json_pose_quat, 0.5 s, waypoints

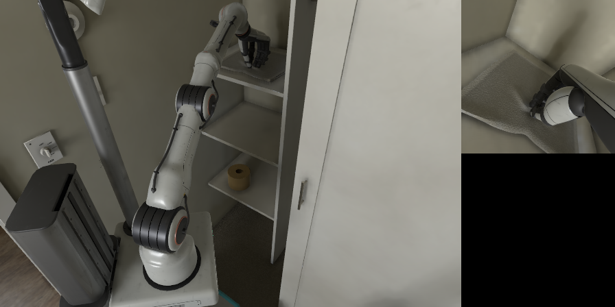R 436 771 1251, 4 13 -99, 70 70 12, 0, tips 21 57 177, 31 75 179, 5 74 178, -18 70 173, -39 72 155. Camera 206 -502 1798, 7 77 -64, 99 -13 -4
{"arm": {"position": [0.436, 0.771, 1.251], "rotation": [0.004, -0.380, -0.922, -0.066], "gripper": 0.000, "thumb": [0.021, 0.057, 0.177], "index": [0.031, 0.075, 0.179], "middle": [0.005, 0.074, 0.178], "ring": [-0.018, 0.070, 0.173], "little": [-0.039, 0.072, 0.155]}}

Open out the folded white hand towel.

{"arm": {"position": [0.422, 0.757, 1.266], "rotation": [0.002, -0.381, -0.922, -0.066], "thumb": [0.023, 0.079, 0.170], "index": [0.029, 0.061, 0.174], "middle": [0.006, 0.069, 0.175], "ring": [-0.018, 0.071, 0.173]}}
